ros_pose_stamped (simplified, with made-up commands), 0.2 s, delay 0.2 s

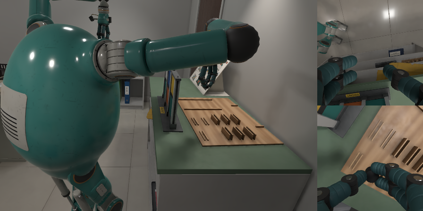R 413 -366 240, 9 0 -100, 98 -17 9, 7, tips 0 -13 144, 12 9 145, -12 13 146. L 379 268 358, 0 1 -100, 89 45 0, 35, tips 0 27 145, 12 -26 147, -12 -26 147. Base. Camera -392 -661 482, 76 51 -40, 58 -81 6
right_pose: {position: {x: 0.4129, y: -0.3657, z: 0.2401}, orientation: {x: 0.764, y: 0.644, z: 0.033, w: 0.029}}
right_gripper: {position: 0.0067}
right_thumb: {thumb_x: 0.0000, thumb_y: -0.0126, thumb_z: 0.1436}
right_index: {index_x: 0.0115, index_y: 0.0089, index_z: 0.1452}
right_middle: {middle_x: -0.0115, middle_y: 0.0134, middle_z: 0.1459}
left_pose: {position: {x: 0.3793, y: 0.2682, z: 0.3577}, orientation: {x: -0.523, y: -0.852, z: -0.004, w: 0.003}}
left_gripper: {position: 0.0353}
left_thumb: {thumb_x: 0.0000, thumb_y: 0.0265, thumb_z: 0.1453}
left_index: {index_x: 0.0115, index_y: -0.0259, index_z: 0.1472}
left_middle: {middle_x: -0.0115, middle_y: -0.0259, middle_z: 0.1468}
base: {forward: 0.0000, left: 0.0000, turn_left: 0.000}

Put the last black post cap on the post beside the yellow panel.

right_pose: {position: {x: 0.3795, y: -0.3198, z: 0.2840}, orientation: {x: 0.854, y: 0.519, z: 0.031, w: 0.026}}
right_gripper: {position: 0.0000}
right_thumb: {thumb_x: 0.0000, thumb_y: 0.0077, thumb_z: 0.1332}
right_index: {index_x: 0.0115, index_y: -0.0053, index_z: 0.1388}
right_middle: {middle_x: -0.0115, middle_y: -0.0058, middle_z: 0.1376}
left_pose: {position: {x: 0.3792, y: 0.2682, z: 0.3575}, orientation: {x: -0.523, y: -0.852, z: -0.004, w: 0.003}}
left_gripper: {position: 0.0357}
left_thumb: {thumb_x: 0.0000, thumb_y: 0.0266, thumb_z: 0.1453}
left_index: {index_x: 0.0115, index_y: -0.0269, index_z: 0.1471}
left_middle: {middle_x: -0.0115, middle_y: -0.0260, middle_z: 0.1467}
base: {forward: 0.0002, left: 0.0001, turn_left: 0.000}
